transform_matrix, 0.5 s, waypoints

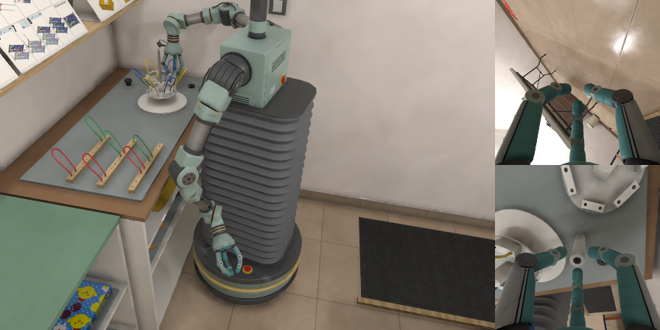R 592 -332 874, 0 8 -100, -60 -80 -7, 38, tips 0 -27 147, 23 14 147, -23 14 147. L -89 396 467, -62 53 -57, 39 -43 -82, 24, tips 0 20 147, 17 -10 147, -17 -10 147. Base. Camera -494 1366 1781, 29 -75 -60, -92 -39 5
right matrix: 0.803 -0.597 0.003 0.592 -0.595 -0.800 0.080 -0.332 -0.046 -0.066 -0.997 0.874; gripper: 0.038; thumb: 0.000 -0.027 0.147; index: 0.023 0.014 0.147; middle: -0.023 0.014 0.147
left matrix: 0.682 0.386 -0.621 -0.089 0.729 -0.427 0.535 0.396 -0.059 -0.818 -0.573 0.467; gripper: 0.024; thumb: 0.000 0.020 0.147; index: 0.017 -0.010 0.147; middle: -0.017 -0.010 0.147
base: 0.000 0.000 0.000

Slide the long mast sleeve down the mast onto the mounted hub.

right matrix: 0.802 -0.597 0.002 0.592 -0.595 -0.800 0.080 -0.332 -0.046 -0.066 -0.997 0.871; gripper: 0.018; thumb: 0.000 -0.017 0.147; index: 0.014 0.008 0.147; middle: -0.014 0.008 0.147
left matrix: 0.682 0.386 -0.621 -0.088 0.729 -0.427 0.535 0.396 -0.059 -0.818 -0.573 0.467; thumb: 0.000 0.020 0.146; middle: -0.017 -0.010 0.146
